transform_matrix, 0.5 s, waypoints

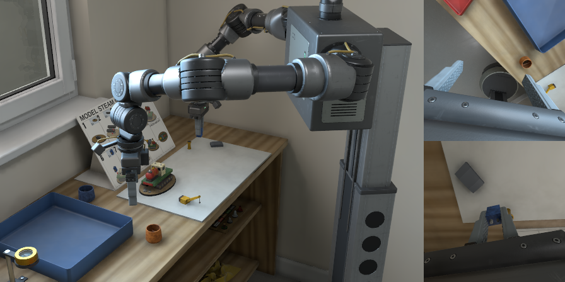R 375 -592 83, 1 0 -100, 40 92 0, 23. L 611 215 276, 0 0 -100, 0 -100 0, 110. Base. Camera 529 1555 1034, -9 -90 -42, -100 9 0
right matrix: -0.918 0.397 0.005 0.375 0.397 0.918 -0.001 -0.592 -0.005 0.001 -1.000 0.083; gripper: 0.023
left matrix: 1.000 0.000 0.000 0.611 0.000 -1.000 0.000 0.215 0.000 0.000 -1.000 0.276; gripper: 0.110
base: 0.000 0.000 0.000

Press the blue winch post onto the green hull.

right matrix: -0.439 0.899 -0.002 0.434 0.899 0.439 -0.001 -0.489 0.000 -0.002 -1.000 0.118; gripper: 0.000
left matrix: 1.000 0.000 0.001 0.611 0.000 -1.000 0.000 0.215 0.001 0.000 -1.000 0.276
